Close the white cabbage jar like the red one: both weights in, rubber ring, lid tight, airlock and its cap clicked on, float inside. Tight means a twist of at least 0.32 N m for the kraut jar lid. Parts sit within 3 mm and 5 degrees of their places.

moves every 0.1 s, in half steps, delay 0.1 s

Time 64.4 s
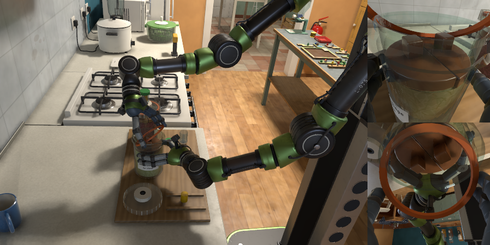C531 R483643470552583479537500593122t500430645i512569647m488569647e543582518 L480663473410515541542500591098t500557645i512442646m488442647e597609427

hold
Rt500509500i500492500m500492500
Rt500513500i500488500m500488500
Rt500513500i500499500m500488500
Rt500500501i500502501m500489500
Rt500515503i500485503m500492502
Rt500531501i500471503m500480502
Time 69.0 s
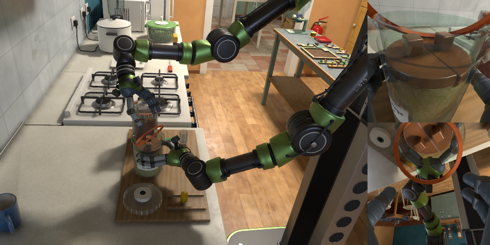C531 R478627472552583478537501593091t500445645i512554647m488554647e540578518 L479663473410512542542500591098t500557645i512442646m488442647e593608427

R498502502
hold
R493504503
hold
R492504500
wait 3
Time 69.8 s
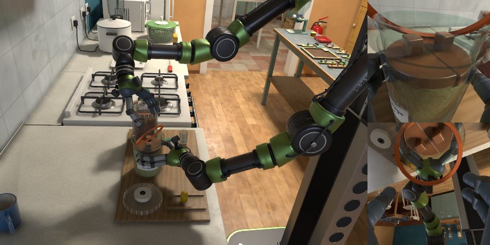C531 R478627472552583478537501593091t500445645i512554647m488554647e539577519 L479663473410512542542500591098t500557645i512442646m488442647e593608427

R504500501500488510500t500504500i500498500m500497500
R510498502499476524500t500512500i500490500m500489500
R518496504499458543500t500512500i500489500m500488500
R524492505497444556500t500512500i500489500m500488500
R530492504497434567500t500512500i500489500m500488500
R531492506496430571500t500512500i500489500m500488500
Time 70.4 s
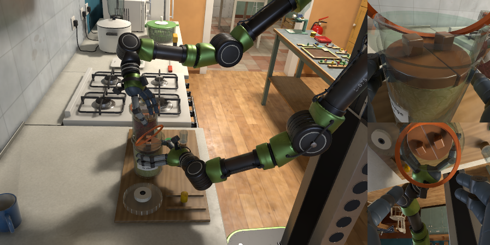C531 R480627472539591486519507598069t500457645i512544647m488543647e544583518 L479663473410512542542500591098t500557645i512442646m488442647e593608427

R533492507496428571500t500512500i500488500m500488500
R533492507496428569500t500505500i500489500m500495500
R531494506496428569500t500505500i500494500m500495500
R531496506496428569500t500501500i500499500m500499500
R531496508498428569500t500508498i500496498m500493498
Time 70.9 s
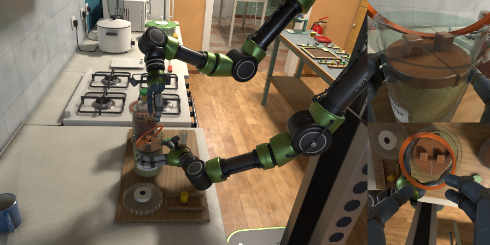C531 R485625474496600492467507594041t500471646i512529647m488530647e560597519 L479663473410512542542500591098t500557645i512442646m488442647e593608427

R529498510499428567500t500501500i500498500m500497500
R527500509501428567500t500506499i500494499m500496499
R525502509503426568500t500498501i500500501m500501501
R522502511505426566500
R520502510509424565500
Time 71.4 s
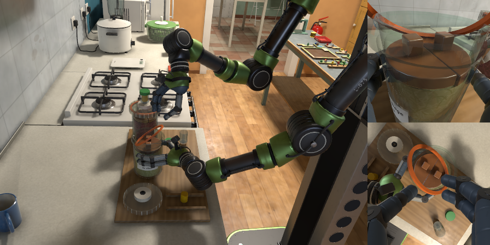C531 R491624475457588479429482568032t500476645i512525646m488525646e576606523 L479663473410512541542500591098t500557645i512442646m488442647e593608427

R516504511514424564500i500501500
R514504511516422560500t500499500
R510506512521420559500
R505506513525420556500
R503504513530420553500
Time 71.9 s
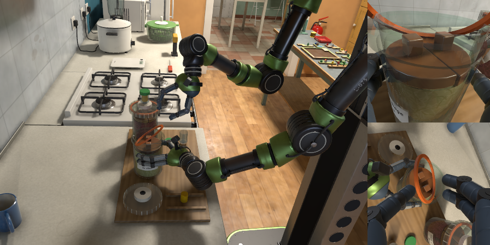C531 R494624477440567458421444523036t500473646i512526647m488526647e589611527 L479663473410512541542500591098t500557645i512442646m488442647e593608427

R502504513534420552500
R498502510537420550500
R496504509539420549500
R494504511539420547500
R494502511542420545500
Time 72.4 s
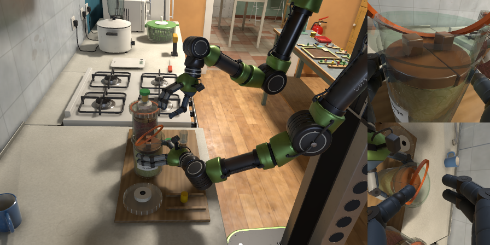C531 R495624479445558439448420470036t500473646i512526647m488526647e592612528 L479663473410513541542500591098t500557645i512442646m488442647e593608427

R494502511542420545500
R492502509542420545500
R492504509542420545500
R490504508544422546500
R491504506544422546500
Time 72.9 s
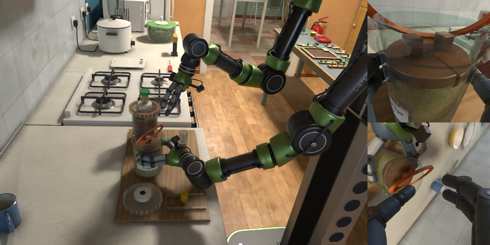C531 R495624481463562431501425433036t500473646i512526647m488526647e591611528 L479663473410513541542500591098t500557645i512442646m488442647e593608427

R489504504544422546500
R489504502544420546500
R490506500544420544500
R490508498544420544500
R491510496544422544500
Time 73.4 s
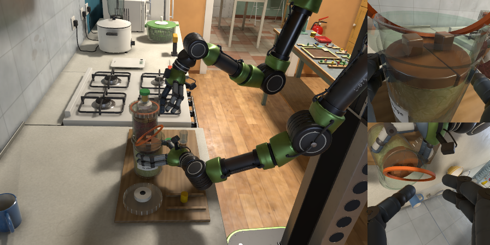C531 R494625481479573435558456432036t500473646i512526647m488526647e590611528 L479663473410513541542500591098t500557645i512442646m488442647e593608427

R491514494544420544500
R491516492542420543500
R492518490542420543500
R494518489541422541500
R494518491536434536500
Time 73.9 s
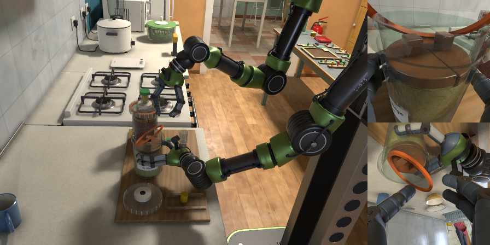C531 R493627480488586450595495468036t500473646i512526647m488526647e591611527 L479663473410513541542500591098t500557645i512442646m488442647e593608427

R493516493529448526500
R495512495519468518500
hold
hold
R496502499500498500500
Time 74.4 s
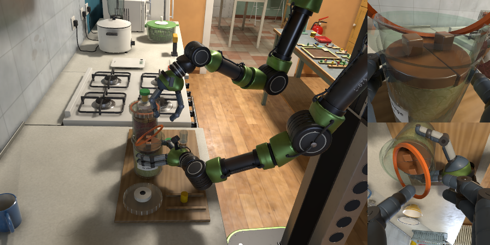C531 R492630479486592462599515502036t500473646i512526647m488526647e593612527 L479663473410513541542500591098t500557645i512442646m488442647e593608427

hold
R496502501
hold
R496506499
R495520493
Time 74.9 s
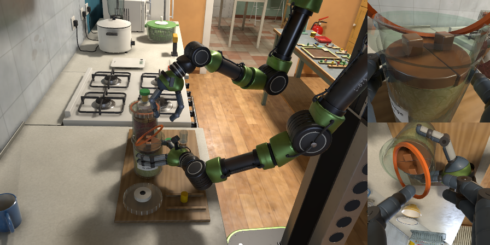C531 R492630479487592462599516503036t500473646i512526647m488526647e593612527 L479663473410513541542500591098t500557645i512442646m488442647e593608427

R493536486502500500500
R492548480
R490552478502502502500
R490548480
R491542484
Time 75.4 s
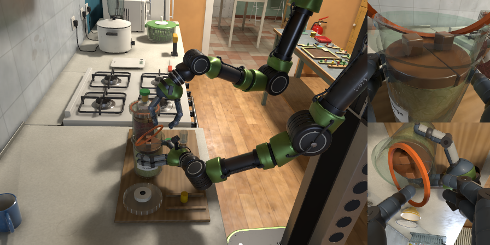C531 R492637476486592463599516503036t500473646i512526647m488526647e593612527 L479663473410513541542500591098t500557645i512442646m488442647e593608427

R492530490
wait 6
R496502499
hold
hold
Rt500505500i500494500m500494500
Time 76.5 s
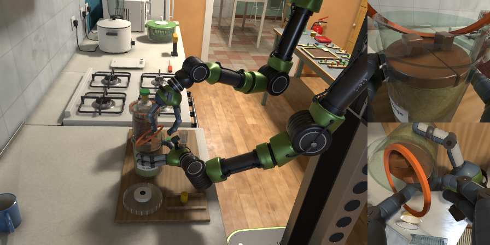C531 R491641474485592463599517502036t500473646i512526647m488526647e594612527 L479663473410513541542500591098t500557645i512442646m488442647e593608427

hold
Rt500505500i500494500
Rt500505500i500494500m500494500
Rt500505500i500494500m500494500
Rt500505500i500494500m500494500
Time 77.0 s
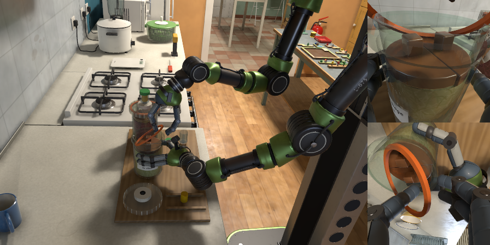C531 R491641474485592463599517502022t500480646i512519647m488519647e594612527 L479663473410513541542500591098t500557645i512442646m488442647e593608427

Rt500505500i500494500m500494500
Rt500505500i500494500m500494500
Rt500505500i500494500m500494500
Rt500505500i500494500m500494500
Rt500505500i500494500m500494500
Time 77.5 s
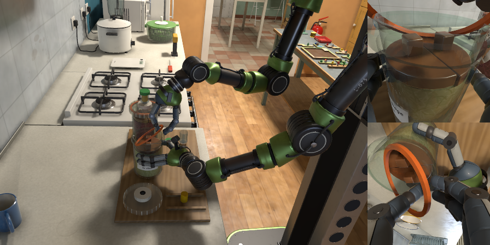C531 R491641474485592463599517502006t500487646i512510647m488510647e594612527 L479663473410513541542500591098t500557645i512442646m488442647e593608427

Rt500505500i500495500m500494500
Rt500505500
Rt500505498i500495498m500496498
Rt500514493i500488494m500488494
Rt500520488i500483491m500484491
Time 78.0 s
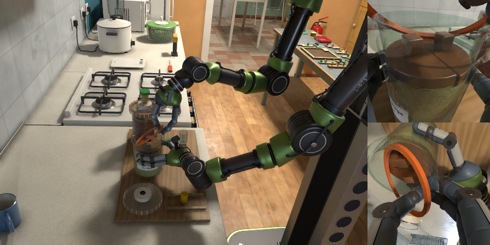C531 R491641474485592463599517502000t500494645i512504647m488504646e594612527 L479663473410513541542500591098t500557645i512442646m488442647e593608427

Rt500519489i500483492m500484492
Rt500512493i500489495m500490495
Rt500505497i500496498m500496498
Rt500499501i500501501m500501501
Ri500501500
hold
Ri500501500m500501500
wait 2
Ri500498499m500499499
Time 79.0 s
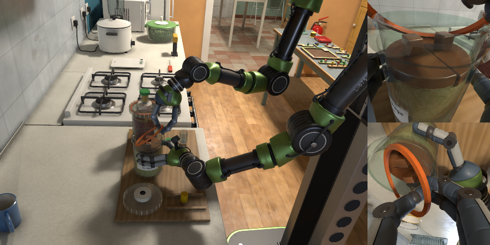C531 R491641474485592463599517502000t500495645i512503646m488503646e594612527 L479663473410513541542500591098t500557645i512442646m488442647e593608427

hold
R496500501
R498496502 L506534499
R497492504
R499488506t500501499 L508536500
R499488506t500502498i500498499m500497499
R499486506t500515491i500488494m500488494
R499486506t500527482i500479488m500479488
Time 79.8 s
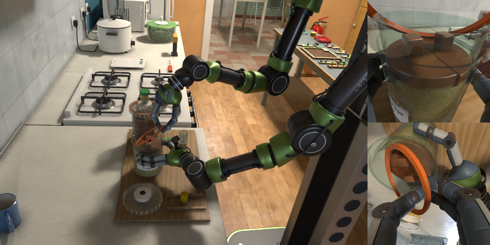C531 R491640475485592463599517502000t500493645i512502646m488503646e594612527 L479663473410512541542500591098t500557645i512442646m488442647e593608428

R498482508t500532477i500476485m500476485 L509536498
Rt500531478
Rm500478486
Rt500530479 L509536498
hold
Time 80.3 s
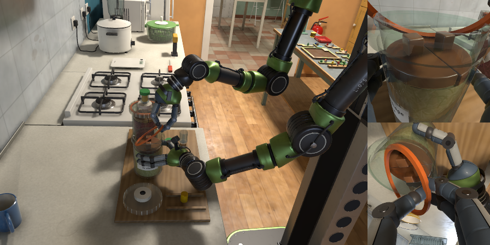C531 R491640475487592464599515502000t500495644i512499645m488499644e593612527 L479663473410512541542500591098t500557645i512442646m488442647e594608427

hold
R500476508 L509538498
R502472511 L509542498
R502470511 L509544498
R502466513 L509544498
R502464513
R502462511 L509540498
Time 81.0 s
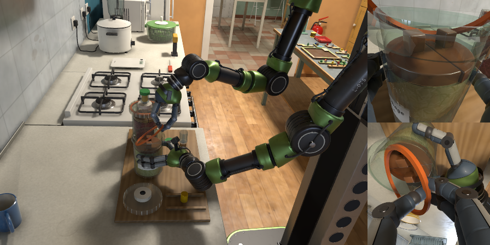C531 R491640475487592464599515503000t500495644i512499645m488499645e594612527 L479664473410512541541500591098t500558645i512443646m488443647e593608428

hold
R500464508
R502500502500500500500 L502498502500500500500
hold
hold
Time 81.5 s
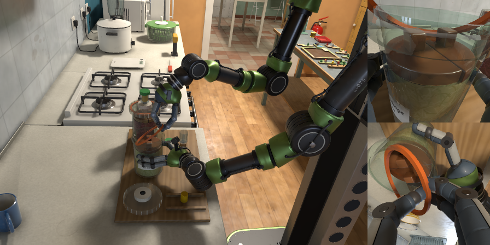C531 R491640476488592464599514503000t500496644i512499645m488499645e594612527 L479664473409512540541499591098t500558645i512443646m488443647e593608428

hold
hold
R505488505t500528481 L500508500
R505484505 L500516500
R505480505 L500526500
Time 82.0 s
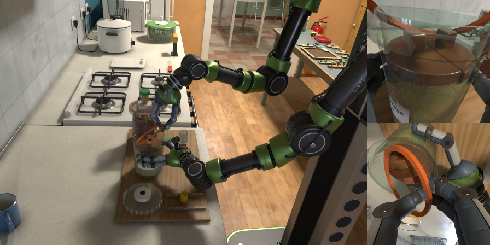C531 R491640476488592464599514503000t500497643i512498644m488499644e594612527 L479664473409511541541500591098t500558645i512443646m488443647e594608428

R505478507t500528480 L500532500
R505474507
R505470507 L502532498
R504470509
hold
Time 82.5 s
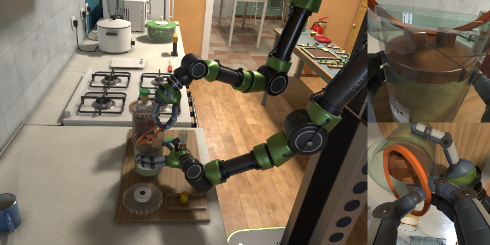C531 R491640476489593464599513503000t500495644i512498644m488498644e593612527 L479664473409509541541500591098t500558644i512443646m488443646e591607428

L502530498
hold
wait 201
R503478505 L502514498
R502486502 L503502496
R500492500 L503498496
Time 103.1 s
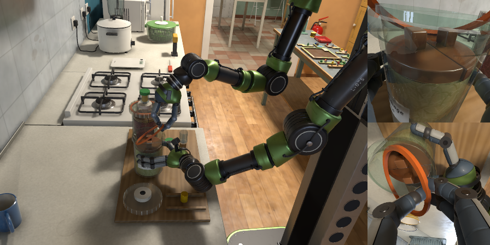C531 R491640476489593464599513503000t500495644i512498645m488498644e593612527 L479664473409509541541499591098t500558644i512443646m488443647e591607428

R500498500
L502500498
hold
R504496503
R502496502
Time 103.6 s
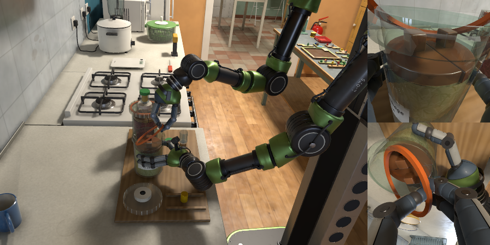C531 R491640476488592464599514503000t500497643i512497644m488498644e594612527 L479664473409512541541499591098t500558644i512443646m488443647e594608428

Ri500480487
hold
Rt500520488i500488492m500488492
Rt500504498i500500499m500499499
Rt500491502i500510502m500510502
Rt500483502i500518502m500517502
Ri500518502m500517502
Rt500490501i500513501
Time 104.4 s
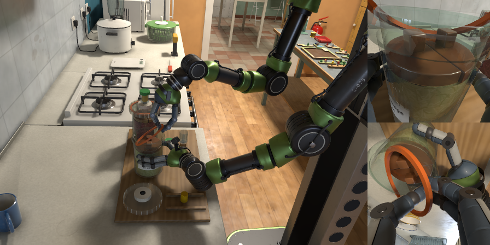C531 R491640476487592464599514503000t500490644i512505645m488506646e594612527 L479664473409512541541498591098t500558644i512443646m488443647e593608428

hold
Ri500503500m500503500
hold
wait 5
R506496499
R508496500
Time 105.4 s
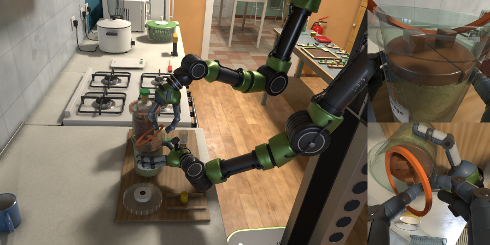C531 R491640476487592464599514503021t500480645i512519646m488519647e594612527 L479664473410512541541498591098t500558644i512443646m488442647e593608428

hold
hold
hold
hold
R501492494507506493500t500502500i500499500m500498500
R498484489515514487500t500511496i500492497m500491497
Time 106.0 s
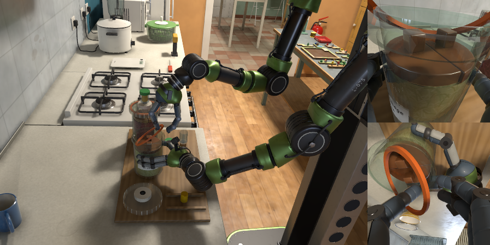C531 R492640476487592464599514503021t500480645i512519646m488519647e594612527 L479664473410512541541498591098t500558644i512443646m488442647e593608428

R495478483520522480500t500503499i500497499m500496499
R496478479525528479500t500512495i500490497m500490496
R497480477525530479500t500498501i500501501m500501501
R498482479522528480500t500506498i500496499m500495499
R501486486515520487500t500494503i500505502m500505502
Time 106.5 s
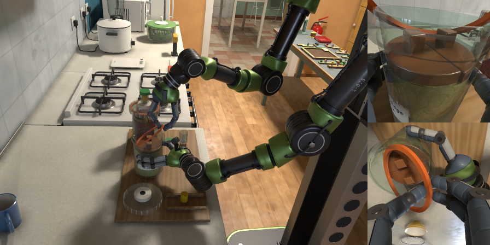C531 R491637473495597477599503490005t500489642i512511644m488511644e585609521 L479664473410512541541498591098t500558644i512443646m488442647e593608428

R502492492510510492500t500494503
Rt500493503i500504502m500505502
Rt500497501m500502501
hold
Rt500501500
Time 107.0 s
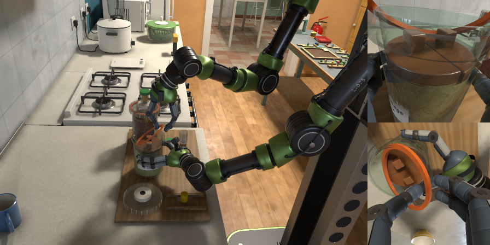C531 R491635471499599484598498482017t500482646i512516647m488516647e581607517 L479664473410512541541498591098t500558644i512443646m488442647e593608428

Rt500505500i500496500m500496500
Ri500495500m500495500
Rt500505500i500495500m500495500
Rt500505500i500495500m500495500
Rt500505500i500495500m500495500
Rt500500499i500495500m500494500
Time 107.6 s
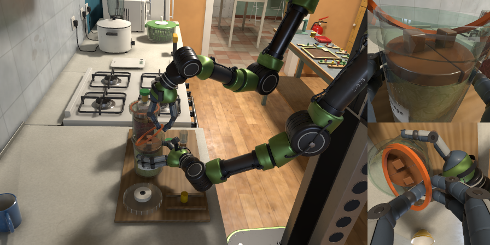C531 R491635471499599484598498482006t500488646i512511647m488511647e581607517 L479664473410512541541498591098t500558644i512443646m488442647e593608428

Rt500508496i500495497m500494497
Rt500521489i500485492m500485492
Rt500531480i500477486m500477486
Rt500532478i500475486m500475485
Rt500530481i500476487m500476486
Rt500519489i500478488m500478488
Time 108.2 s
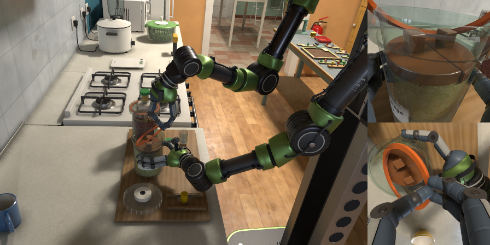C531 R491635471499599484598498482000t500497641i512507645m488506645e580607517 L479664473410512541541498591098t500558644i512443646m488442647e593608428

hold
Rt500517491i500480489m500480489
Rt500514493i500483491m500483491
Rt500510496i500486493m500486493
Rt500507498i500489495m500489495
Rt500503500i500492496m500492496
Rt500499501i500495498m500495498
R502506500t500497502i500498499m500498499
R502510500
R502514500
R502518500
R502522500
R502526500
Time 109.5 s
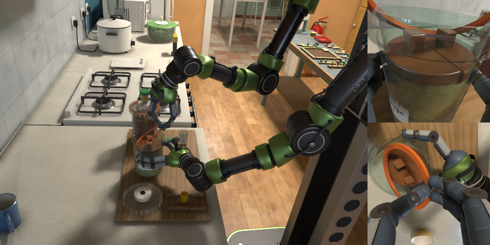C531 R491635471499599484598498482000t500494643i512508646m488508646e580607517 L479664473410512541541498591098t500557644i512443646m488442647e593608428

R502528500t500500501i500498499m500498499
R504528501
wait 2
R506530499
R506534499
R508538500
R508542500
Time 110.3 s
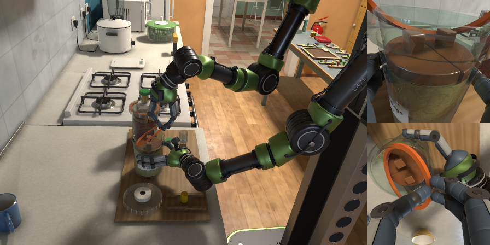C531 R490635471498599484598499482000t500496642i512510645m488509645e580607517 L480664473410512541541498591098t500557644i512442646m488442647e592608428

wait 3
R508544500
R508548500
R508550500
R506554499
R506556499
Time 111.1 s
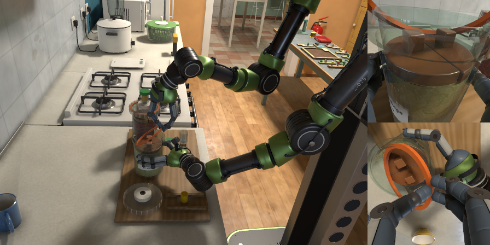C531 R490636471497599483598500482000t500496642i512511645m488511645e581607517 L480664473410512541541498591098t500557644i512442647m488442647e592607428

R506558499
R508558500
hold
hold
R510554500
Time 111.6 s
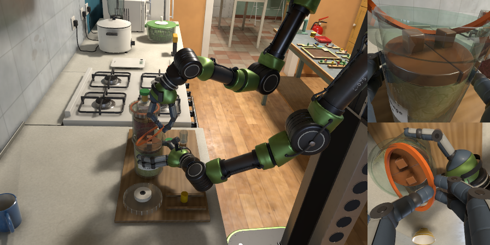C531 R490637471497599483598500482000t500499639i512515647m488514647e581607517 L480664473410512541541498591098t500557645i512442647m488442647e592607428

hold
Rt500499502i500494498
Rt500501499i500497499m500497499
Rt500499502i500501502m500500502
Rt500500502i500499502m500499502
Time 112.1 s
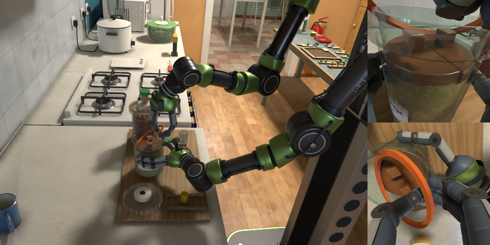C531 R491643471499599484598498482000t500495643i512507645m488506645e582608517 L480664473410512541541498591098t500557644i512442647m488442647e594608428

Rm500498502
Rt500503499i500498499m500497499 L502498500500500500500
Rt500516491i500487494m500486493
Rt500527482i500478488m500477487
Rt500529479i500475486m500475485
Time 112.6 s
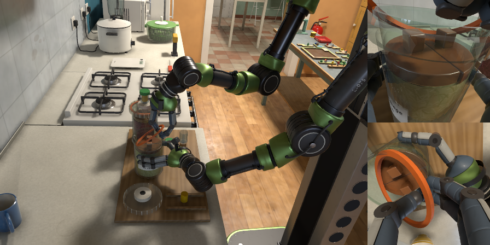C531 R491643471499599484598498482000t500498643i512504645m488503645e582608518 L480664473410512542542498591098t500557644i512442647m488442647e594608428

hold
Rt500522483i500481488m500480487
R504496501501500504500t500516489i500487492m500486492
R504490499502502511500t500511493i500492495m500491495
R504486499503504517500t500505496i500496498m500496498
R504482499502504521500t500499499i500501500m500501500
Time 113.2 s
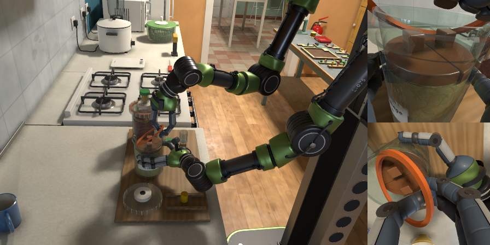C531 R491643471497599485598500482000t500503641i512500644m488499644e583608518 L480664473410512542542498591098t500557645i512442647m488442647e594608428

R504482499504504521500t500494502i500505502m500505502
R505480497504504521500t500494502i500505502m500505502
R503482496503502517500i500505502
Rt500495502i500505502m500505502
R502486498
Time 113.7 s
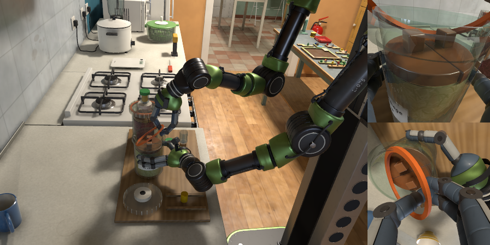C531 R491641471484598488597513479000t500498642i512502645m488501645e588610519 L480664473410512542542498591098t500557644i512442647m488442647e594608427

Rt500507494i500496497m500496497
Rt500518486i500487492m500487492
Rt500522481i500483488m500483488
Ri500485490m500485490
R506482499t500517486i500489493m500489493 L500502502
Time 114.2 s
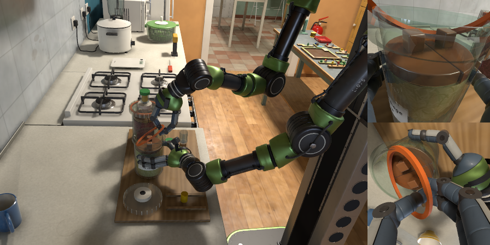C531 R491641471483598488597515479000t500500640i512499642m488498642e589610519 L480664473410512542542498591098t500557644i512442647m488442647e594608427

R506478499t500511491i500494497m500494497 L500506502
R508474500t500506495i500499500m500499500 L498512502
R506470499t500518486i500489494m500489494 L498516502
R506466499t500523483i500486491m500486491 L498520502
R506462499t500524483i500486491m500486491 L498524500
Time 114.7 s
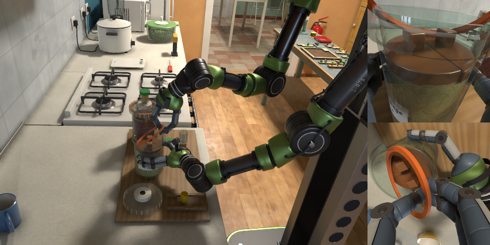C531 R491640471483598488597514479000t500497640i512498642m488497642e589610519 L480664473410511542542498591098t500557644i512442646m488442647e593608428

R509458498t500525483i500486491m500486491 L498526500
R509454498t500526483
R509454498i500486491m500486491
R507454497t500527481m500485490
Rt500528481i500485490
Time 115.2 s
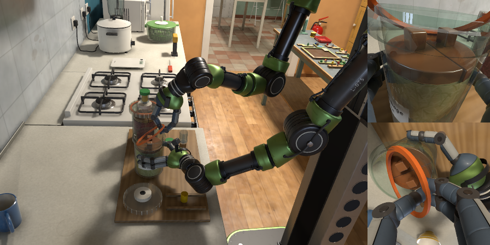C531 R492640471484598488597513479000t500497642i512498643m488497643e588610519 L480664473410509542542498591098t500558644i512443646m488443646e592607428

Ri500484489
Rm500484489
hold
Rt500529480i500483489m500483489
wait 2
R507456495m500483488 L500526500
R507454495 L498530502
R509450496
R509448496
R502498500500500500500i500483488 L504494501500500500500
